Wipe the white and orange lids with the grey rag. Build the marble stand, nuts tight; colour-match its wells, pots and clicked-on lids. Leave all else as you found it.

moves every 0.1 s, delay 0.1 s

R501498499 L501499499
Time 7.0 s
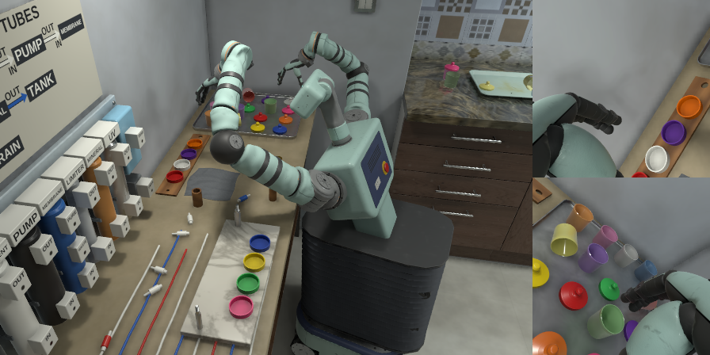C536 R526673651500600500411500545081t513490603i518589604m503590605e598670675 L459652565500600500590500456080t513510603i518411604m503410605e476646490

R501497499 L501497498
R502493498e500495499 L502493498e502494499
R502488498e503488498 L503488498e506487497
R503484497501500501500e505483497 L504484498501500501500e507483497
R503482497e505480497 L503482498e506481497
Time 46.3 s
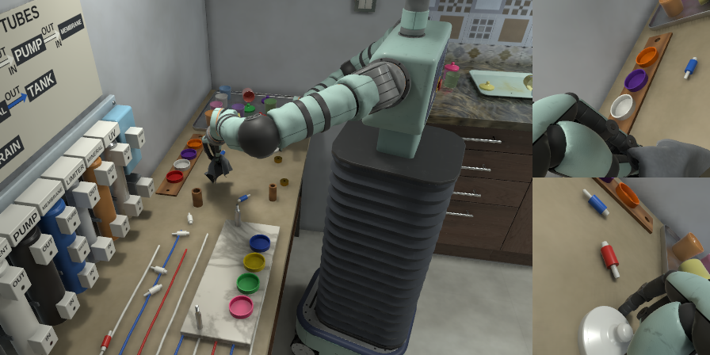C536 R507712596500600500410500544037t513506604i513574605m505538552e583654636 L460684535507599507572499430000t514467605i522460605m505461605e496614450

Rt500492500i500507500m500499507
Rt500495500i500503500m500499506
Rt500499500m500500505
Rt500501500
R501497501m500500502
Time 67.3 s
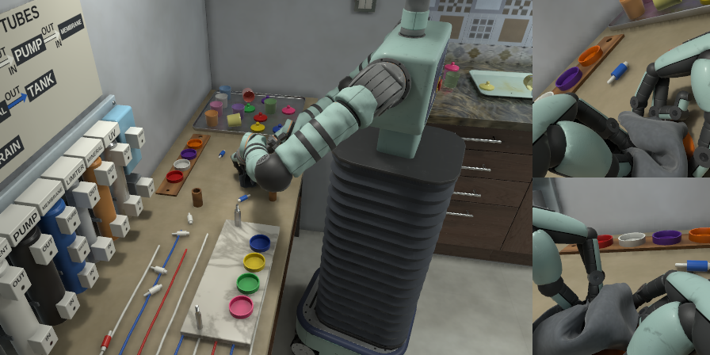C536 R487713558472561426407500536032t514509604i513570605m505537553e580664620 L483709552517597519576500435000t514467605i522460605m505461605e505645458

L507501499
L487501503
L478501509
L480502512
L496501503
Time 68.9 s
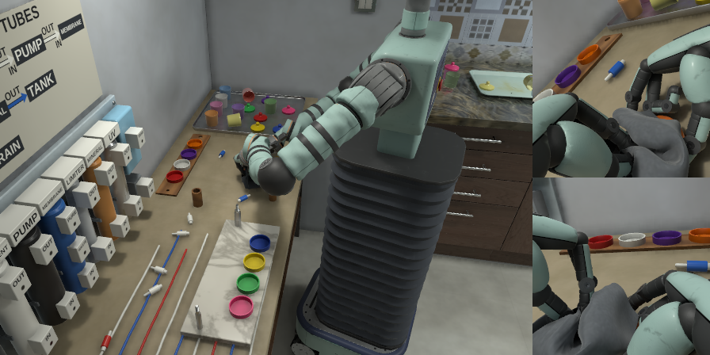C536 R487713558472562426407500536032t514509604i513570605m505537553e580664620 L484710551517597520576500435000t514467605i522460605m505461605e506646457

L500482501
L501471500500501500500
L500464499
L495462496499501501500
L489465491498501502500
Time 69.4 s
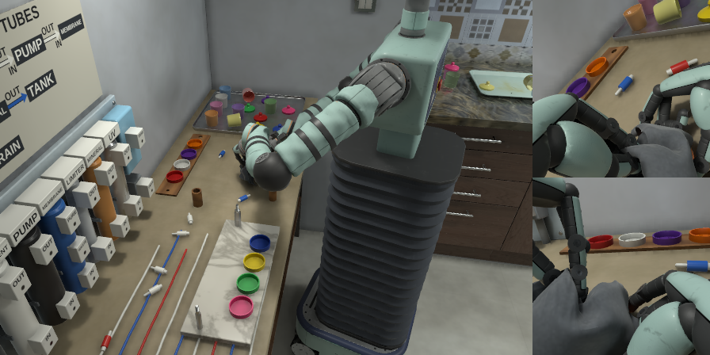C536 R487713558472562426407500536032t514509604i513570605m505537553e580664620 L484698551517597520575500434000t514467605i522460605m505461605e503640455

L479472484497502503500
L471479478495503504500
L467485475494503505500
L467490475495502505500
L475494480496501504500
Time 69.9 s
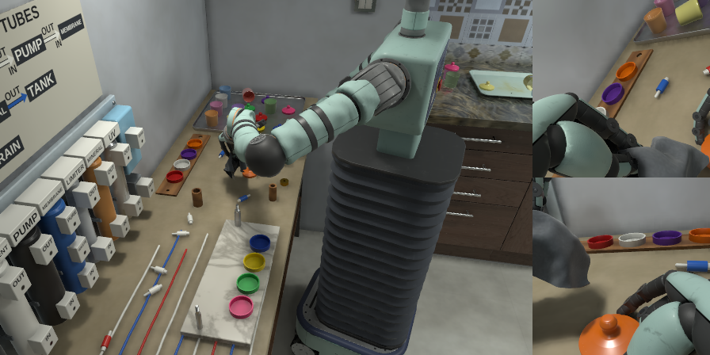C536 R487713558472562426407500536032t514509604i513570605m505537553e580664620 L471685541511599512573500431000t514467605i522460605m505461605e500625449

L484496487497501503500
L493498494
hold
hold
hold
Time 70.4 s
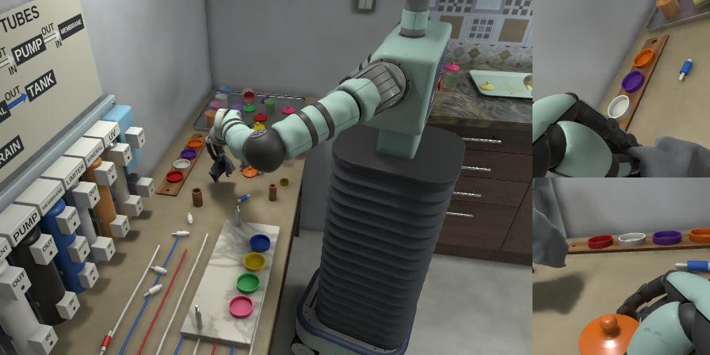C536 R487713558472562426407500536032t514509604i513570605m505537553e580664620 L462684534507599508572500430000t514467605i522460605m505461605e500621447

hold
hold
hold
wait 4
R501498500
hold
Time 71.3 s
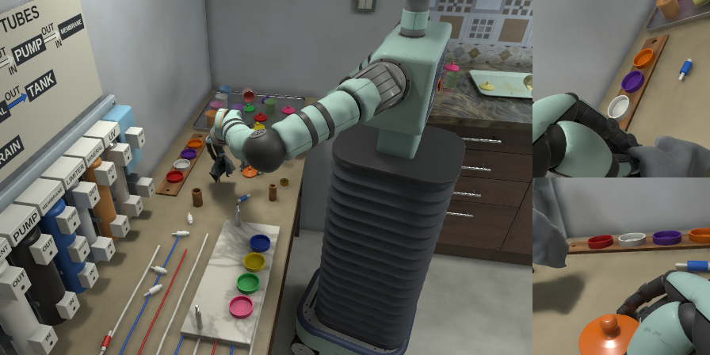C536 R487713558472562426407500536032t514509604i513570605m505537553e580664620 L462684534507599507572500430000t514467605i522460605m505461605e500621447

R501499500
L501498500
hold
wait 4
R501499500t500509500i500491500 L499505503499500501500
R501500500t500502500i500498500 L497514506498499502500
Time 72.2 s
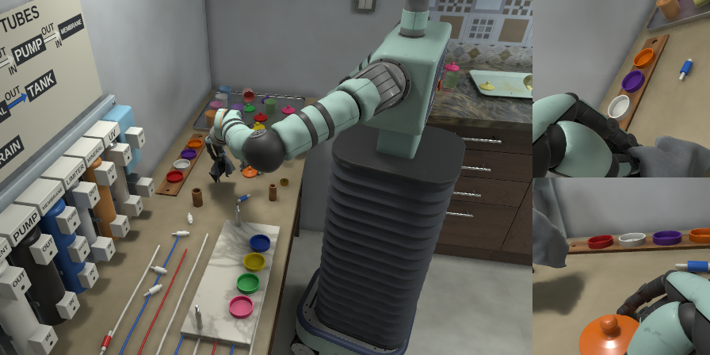C536 R487713558472562427407500536032t513509604i513570605m505537553e580664620 L462684534507599507572500430000t514467605i522460605m505461605e500621447

Rt500499500i500501500 L495524509497498502500
Rt500499500i500501500 L492531512497498503500
Rt499498500i500501500 L491533513497498504500
R501498500t499498500i500502500 L492532511496498504500
R501492500t499493500i500507500m500499503 L495525508497498503500
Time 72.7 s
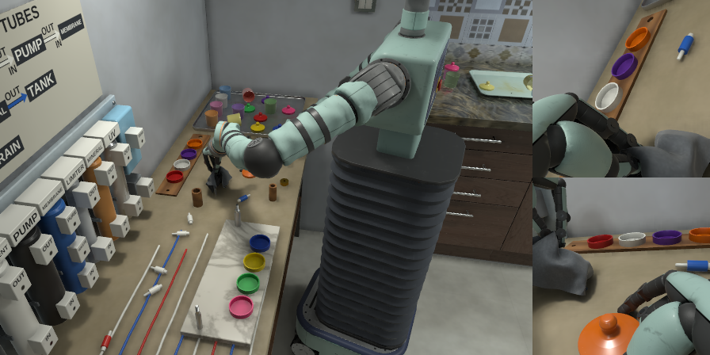C536 R487713558472562427407500536036t514506604i513572605m505537553e580664620 L458698539503600503574500432000t514467605i522460605m505461605e499632456

R501484500t499490500i500510500m500500505 L498518505
R501476500t499493500i499506500m500500505 L500513502500499502500
R501471500t500498500m500500505 L501509501
R502468499t500501500i500499500m500500504 L501504500
R501468500i500499500m500500503
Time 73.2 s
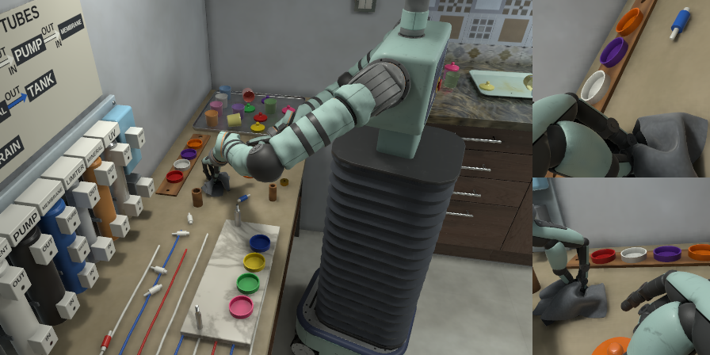C536 R487702558472562427407500536049t513498604i513581605m505537559e579661624 L456709541499600500575500434000t514467605i522460605m505461605e500639462

R501474500m500500502
R501483501e495492508
R501490500e496494505
hold
hold
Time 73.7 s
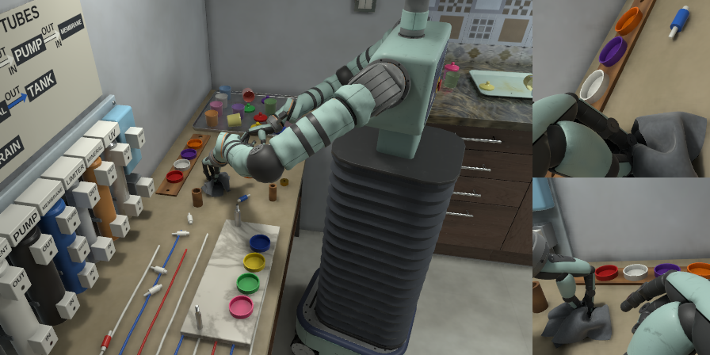C536 R487692558472562427407500536047t513498604i513580605m505537562e577657629 L456709541499600500575500434000t514467605i522460605m505461605e500640462

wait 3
R501499501
hold
hold
R502498501 Lt503469484
Lt501480491i496505498m499504496
Lt499504498i499489501m501485500
Lt499521500i499475501m501474501
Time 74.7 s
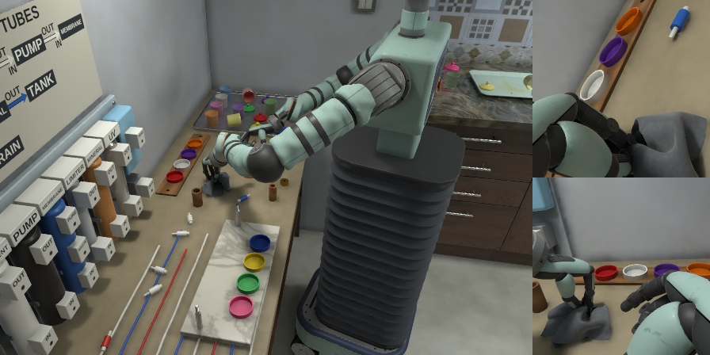C536 R487692558472562427407500536047t513498604i513580605m505537562e578657629 L456709541499600500575500434000t514466605i521458605m505460605e500639462

Lt498526500i499475499m501476501
Li499480499m500481500
L501498501t500510499i499491499m500491499
Lt500502500i500498500m500496500
hold
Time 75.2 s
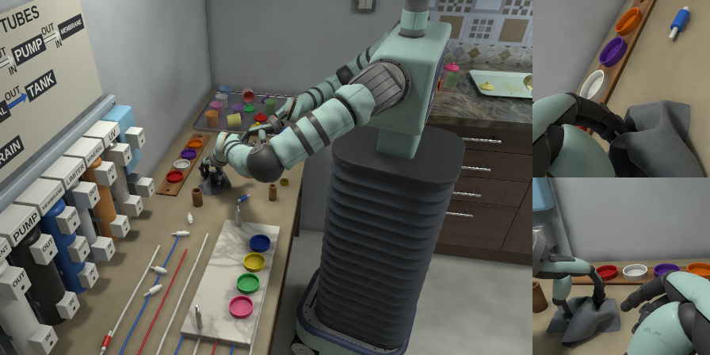C536 R487692558472562427407500536047t513498604i513580605m505537562e578657629 L456709542499600500575500434045t513490604i520431605m505432605e500639462

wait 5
L501498500
hold
L501496500
L502488500
L502479500
L501472500
L501466501
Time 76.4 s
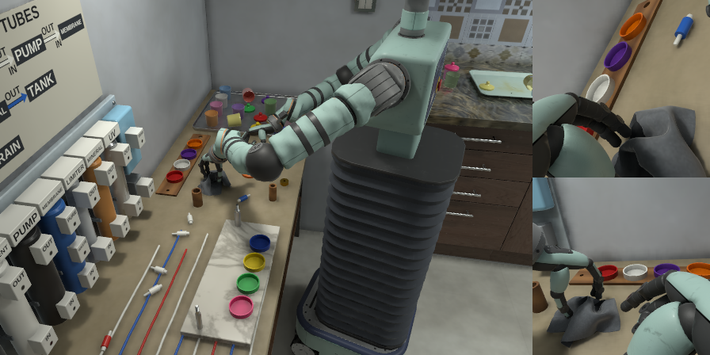C536 R487692558472562427407500536047t513498604i513580605m505537562e578657629 L456705541499600500575501434045t513489605i520432605m505432605e499637460

L501463500
L501464501e493479496
L502470501e494481498
L501477500
L501487500
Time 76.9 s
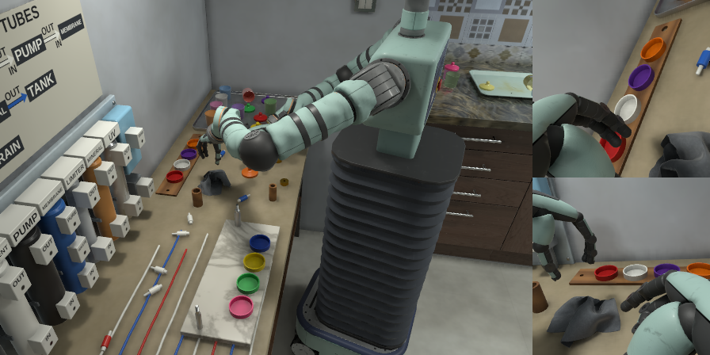C536 R487692558472562427407500536047t513498604i513580605m505537562e578657629 L456687542499600500575501434045t513489605i520432605m505432605e496627457

R501499500
hold
hold
L498500492t500502500i500498500m500498500
L494503481t500504500i500496500m500496500
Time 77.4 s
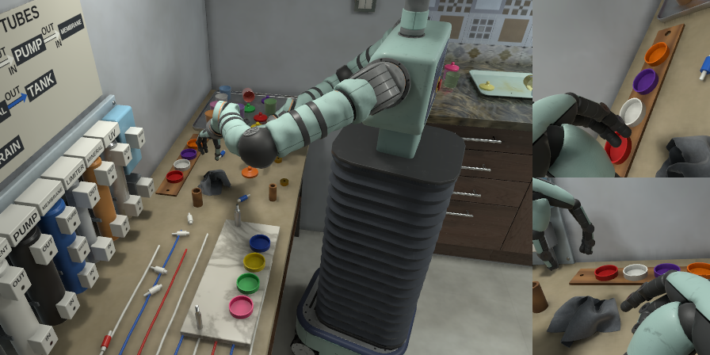C536 R487692558472562427407500536047t513498604i513580605m505537562e578657629 L455684541499600500575501434045t513489605i520432605m505432605e496625457

L489508468
L485511460
L484514457
L485517460
L490517472
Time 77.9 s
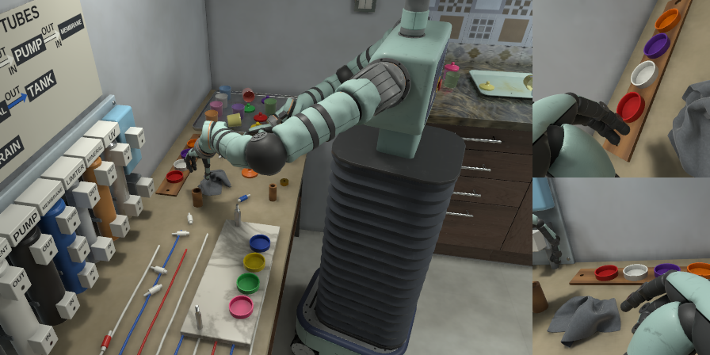C536 R487692558472562427407500536047t513498604i513580605m505537562e578657629 L449690524499600500575501434052t513493605i520428605m506428605e500623447

L495514486499500500500
L499508495
hold
L502498501500500500500
hold
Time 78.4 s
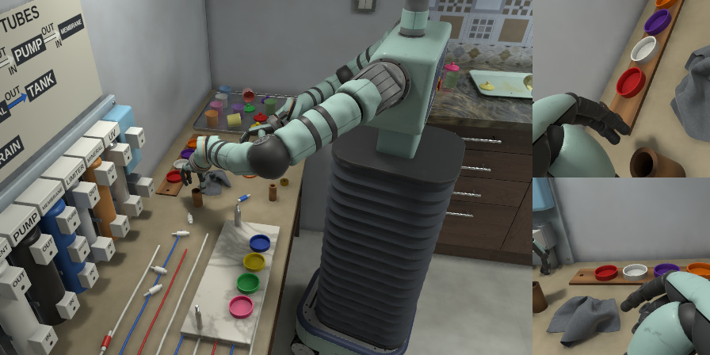C536 R487692558472562427407500536047t513498604i513580605m505537562e578657629 L445697516500600499575500434052t513493605i520428605m506428605e502624445

hold
L501502501t500498500i500503500m500503500
L501507501t500492500i500508500m500508500
L502510501t500489500i500512500m500512500
L502510501t500489500i500512500m500512500
L501508500t500494500i500506500m500505500
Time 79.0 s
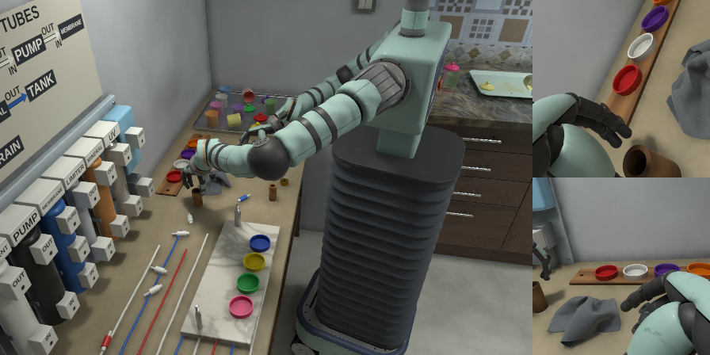C536 R487692558472562427407500536047t513498604i513580605m505537562e578657629 L445700516500600500575500434039t513487605i520435606m505435605e502626445

L501505500t500496500i500504500m500504500
L502502501t500500499m500501500
Lt500494498i499504499m500503499
Lt501489497i499506498m500505498
Lt501486497i499506498m500506498
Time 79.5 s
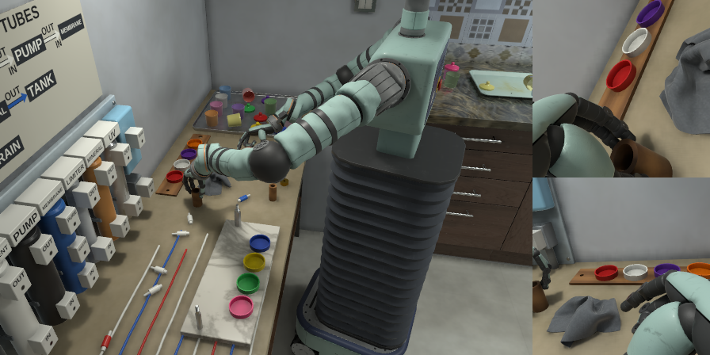C536 R487692558472562427407500536047t513498604i513580605m505537562e578657629 L445703516500600500575500434027t513482604i520443606m505441605e502628446

hold
Li499507498m500506498
hold
hold
L502490500
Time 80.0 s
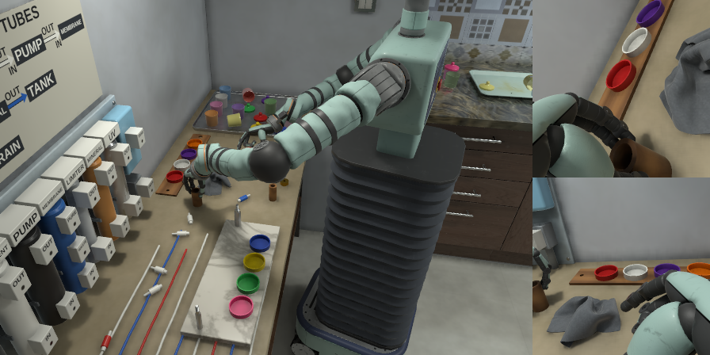C536 R487692558472562427407500536047t513498604i513580605m505537562e578657629 L445703516500600500575500434025t512480604i520443605m506442605e502628446

L503481498
L510475493500502500500
L518472486500504500500
L525472480500505500500
L529474476500506500500
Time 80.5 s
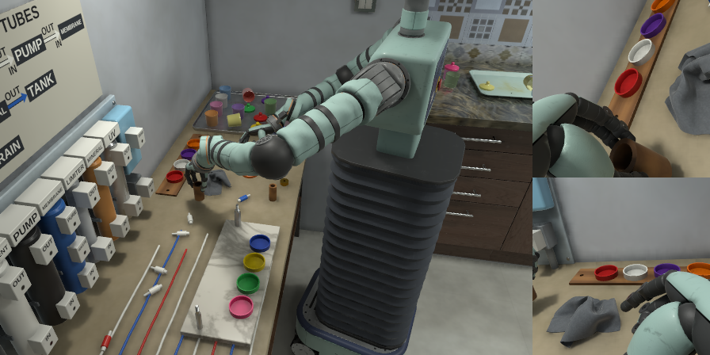C536 R487693558472562426407500536047t513498604i513580605m505537562e578657629 L449694512500600500573500432025t512480604i520443605m506442605e504621440

L531475474500507499500
L533475473500508499500
L534476472500508499500
L534477472500507499500
L533480474500507499500
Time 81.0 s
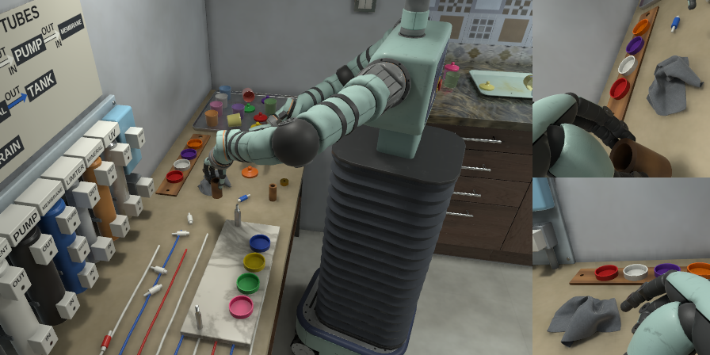C536 R487692558472562427407500536047t513498604i513580605m505537562e578657629 L466680498499600500564500423025t512480604i520443605m506442605e515601426

L530485476500506500500
L522495483500505500500
L513503490500503499500
L506503496
L503501499
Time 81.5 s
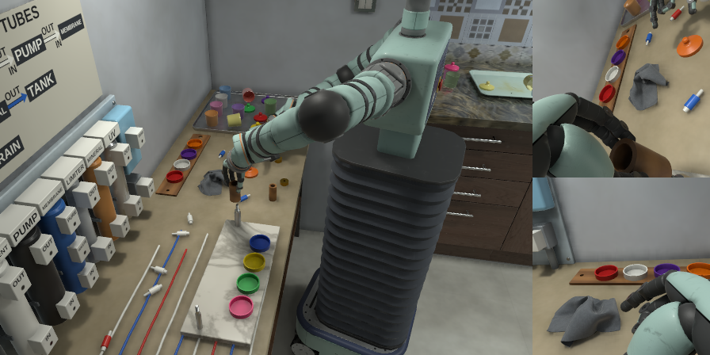C536 R487692558472562427407500536047t513498604i513580605m505537562e577657629 L478675487499600500556500417025t512480604i520443605m506442605e525587421

hold
hold
L503501500
L503505500500500501500
L502508500
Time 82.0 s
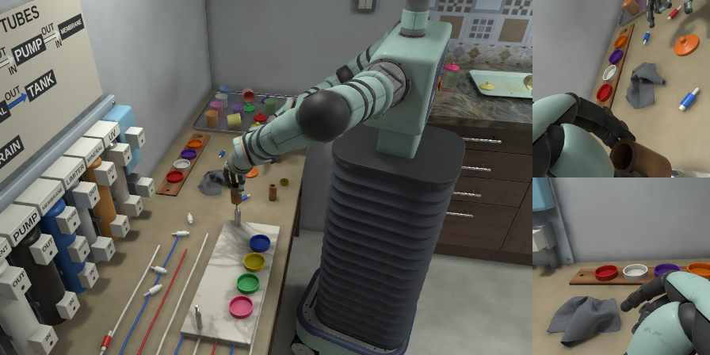C536 R487692558472562427407500536047t513498604i513580605m505537562e578657629 L479677486500600500556500417025t512480604i520443605m506442605e525587421

L501510500
L501515500
L501519501
L502523501
L502526500
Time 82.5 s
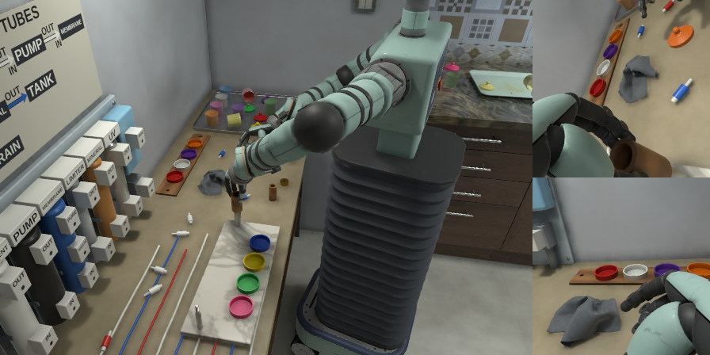C536 R487692558472562427407500536047t513498604i513580605m505537562e577657629 L479685486500600500556500417025t512480604i520443605m506442605e523593421

L502524500
L501520500
L501513500
L501507500
L501502501
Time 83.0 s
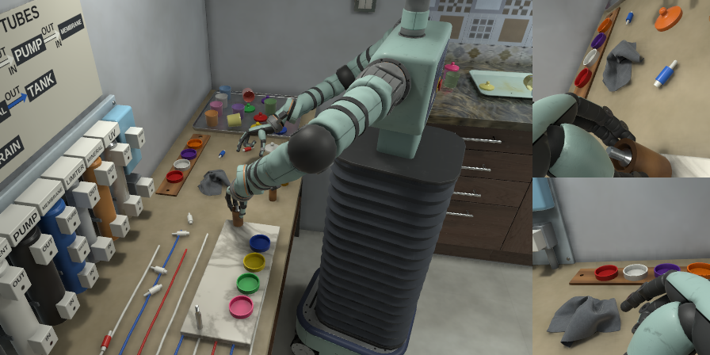C536 R487692558472562427407500536047t513498604i513580605m505537562e578657629 L479698486500600500556500417025t512480604i520443605m506442605e521604421

hold
hold
Lt502491498i499505499m499505499
Lt501497500i500502500m500502500
Lt500501500i500499500m500499500
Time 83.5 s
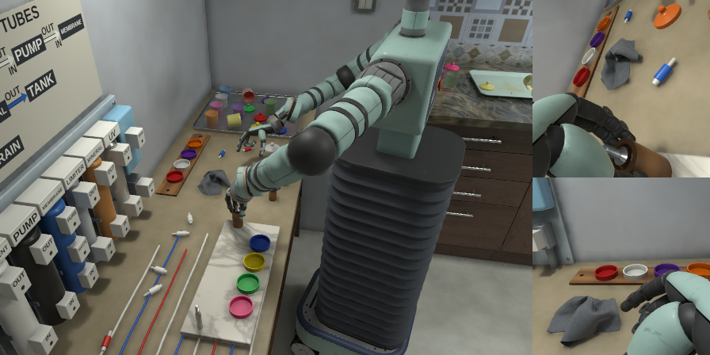C536 R487692558472562427407500536047t513498604i513580605m505537562e578657629 L479699486499600500556500417025t513480604i520443605m505442605e521605421

Lt499501500i500499500m501498500
Lt499501500i500498500m500498500
Lt500502500i500497500m500497500
Lt500506500i500494500m500494500
Lt500508500i500491500m500491500
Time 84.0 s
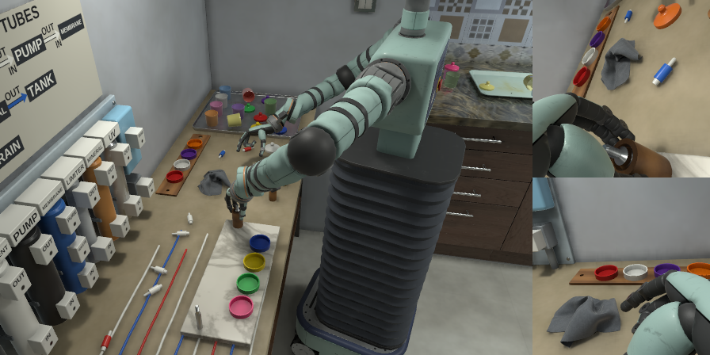C536 R487692558472562427407500536047t513498604i513580605m505537562e577657629 L479699486499600500556500417030t512483604i520441605m506440605e521605421

hold
Li500495500
hold
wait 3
L502496501
L502489501
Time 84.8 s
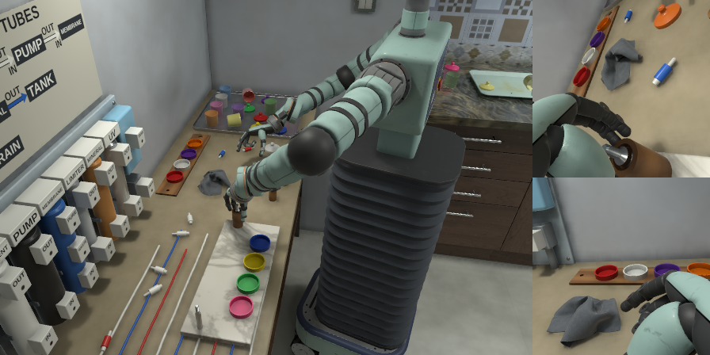C536 R487692558472562427407500536047t513498604i513580605m505537562e578657629 L479699486499600500556500417046t512491604i520431605m506431605e521605421

L502482501
L503477502
L505475504500502500500
L509481511500507500500
L515489519500512500500
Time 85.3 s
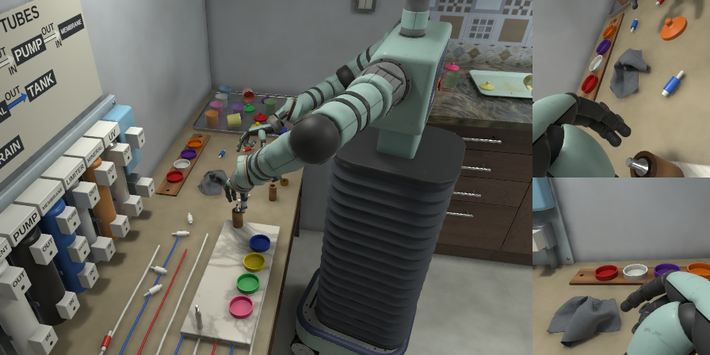C536 R487692558472562427407500536047t513498604i513580605m505537562e578657629 L480689487499600500555500416046t512491604i520431605m506431605e522597421

L519496524500515500500
L520499526500516500500
L521501526500517500500e488508508
L522503527500517500500
L521503528500517500500
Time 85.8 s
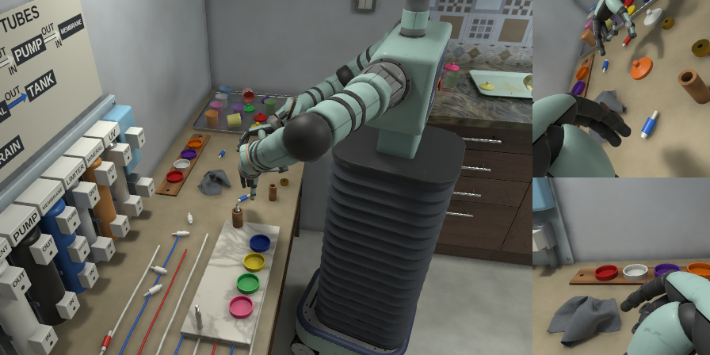C536 R487692558472562427407500536047t513498604i513580605m505537562e577657629 L489688499499600500529500404046t512491604i520431605m506431605e518599424

L521502527500517499500
L521504527500517499500
L521506526500516500500
L520507525500515500500
L519509523500514500500
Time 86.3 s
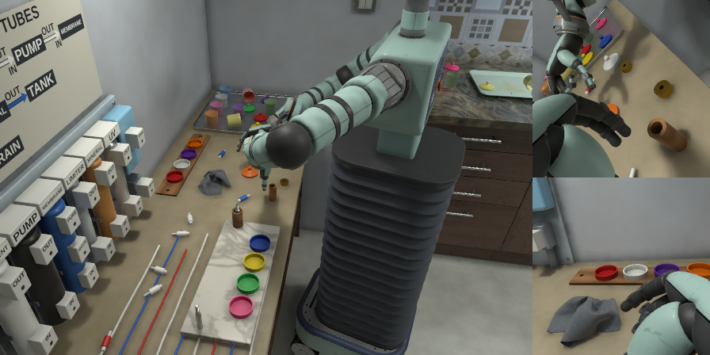C536 R487692558472562427407500536047t513498604i513580605m505537562e577657629 L499690513500600500500500400046t512491604i520431605m506431605e510608431

L514511517500511500500
L508511510500506500500
L504506505500503500500
hold
hold
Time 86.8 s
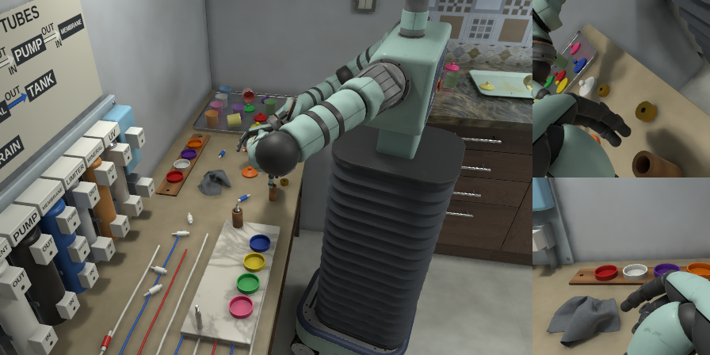C536 R487692558472562427407500536047t513498604i513580605m505537562e577657629 L505697522500600500480500402046t512491604i520431605m506431605e506617437

hold
L502503501t500493500i500506500m500505500
L501508501t500487500i500511500m500511500
L501510501t500487500i500512500m500512500
L502510500t500495500i500505500m500506500
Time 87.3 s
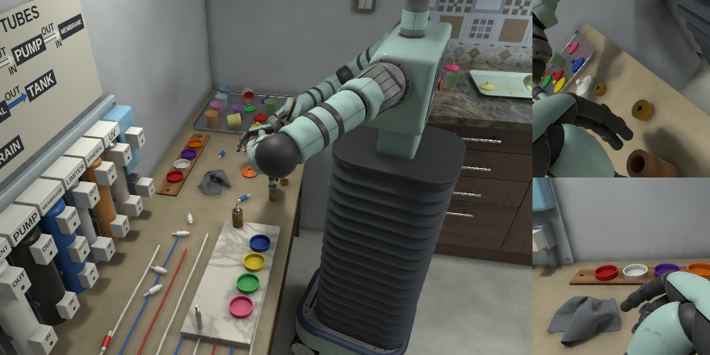C536 R487692558472562427407500536047t513498604i513580605m505537562e577657629 L506699522500600500480500402032t512483605i520439605m506438605e505618437

L501508500t501496499i499502499m500502499
L501505501t500499500i500502500m500502500
L501502501i500501500m500501500
Lt501495499i500503500m500503500
Lt501490497i499505499m500505498
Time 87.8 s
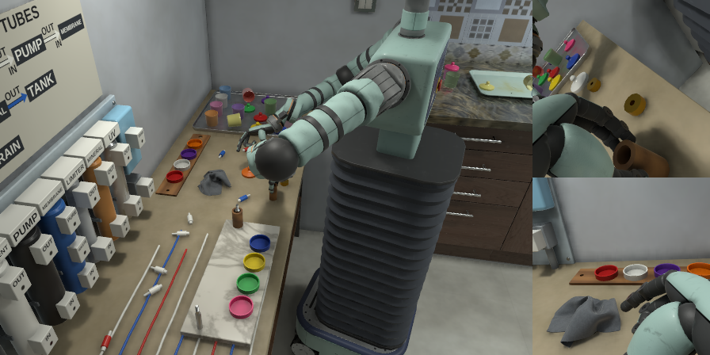C536 R487692558472562427407500536047t513498604i513580605m505537562e577657629 L505703522500600500480500402022t512478605i520443605m506443605e506621438

Lt501488496i499506498
Lt501488497i499507498m499506498
hold
hold
L502489499500499500500
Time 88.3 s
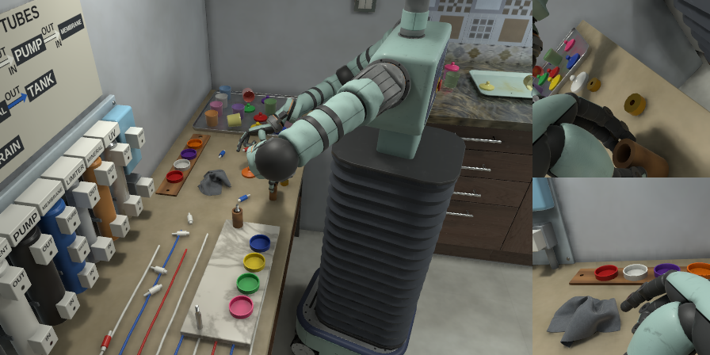C536 R487692558472562427407500536047t513498604i513580605m505537562e577657629 L505703522500600500480500402018t513476604i520444605m505445604e506621438

L500480496
L495478484500496500500
L490479470500492500500
L487482460500490500500
L485486455500489500500
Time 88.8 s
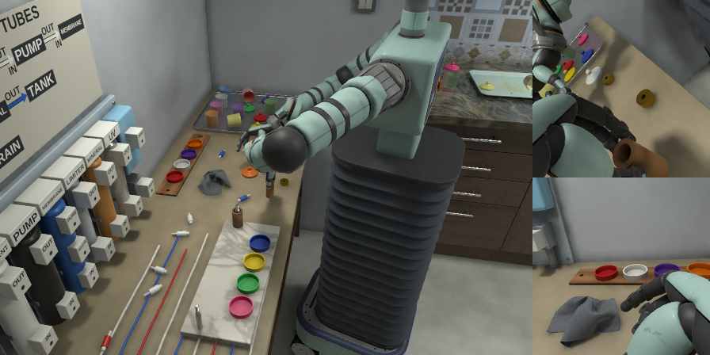C536 R487692558472562426407500536047t513498604i513580605m505537562e577657629 L502694512500600500489500401018t513476604i520444605m505446604e509611432

L483488452500488500500
L483489451500488500500
L483489451500488500500
L484490454500488500500
L489492468500492500500
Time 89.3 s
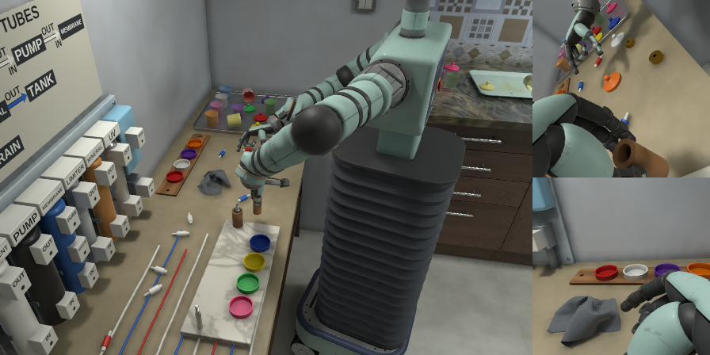C536 R487692558472562427407500536047t513498604i513580605m505537562e577657629 L492688485500600500512500401018t513476604i520444605m505446604e523594421

L494495483499496500500t500492498m501503500
L497497490499497500500t499493498i499506499m501502500
L498497492500498500500t499494498i499505499
L498496491500498501500
L498496490500497501500
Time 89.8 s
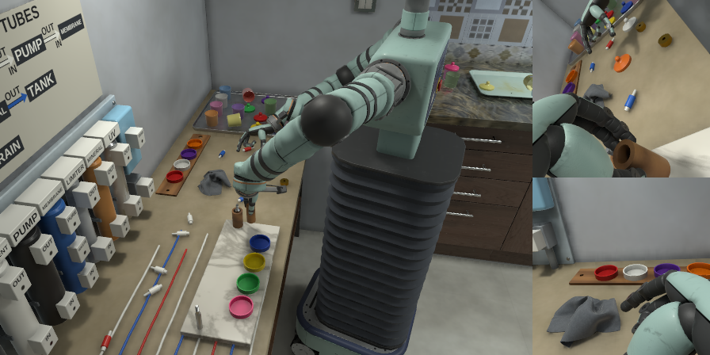C536 R487693558472562427407500536047t513498604i513580605m505537562e577657629 L489686477500600500519500402019t512476604i520444605m505445605e526588420

L498496491500497500500
L498497491500498500500
L498498490500498500500t502493499
L498497490500498500500e506501497
L498496491500498500500e508504495
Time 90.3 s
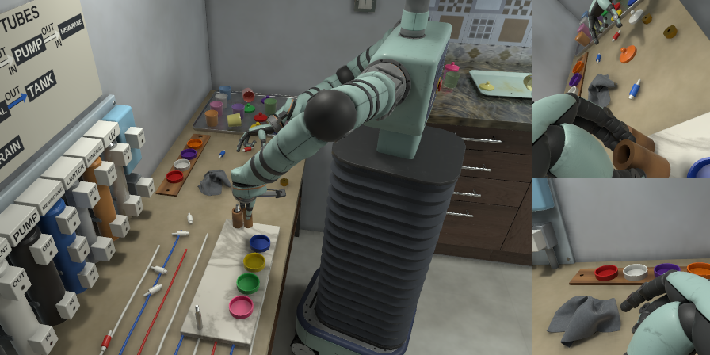C536 R487692558472562427407500536047t513498604i513580605m505537562e577657629 L486685471500600500524500403019t512477604i520444605m506445605e528586420

L498496488500496500500e512505493
L496495485500496500500e512504493
L496494484500496500500e511502494
L496494487500496501500
L496495488500496501500
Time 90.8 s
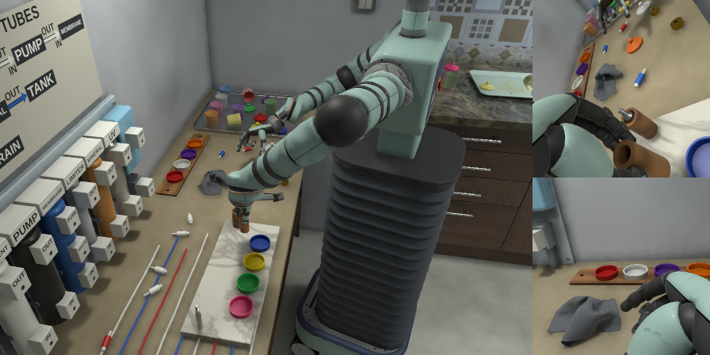C536 R487692558472562427407500536047t513498604i513580605m505537562e577657629 L484684464500600500530500405019t512477604i520444605m506445605e532587417

L497496488500497500500
L496495484500496500500
L490492470500493500500e520512488
L485489456500489501500e525521485
L484489451500488501500t501491498i499505499m500504498e524523487
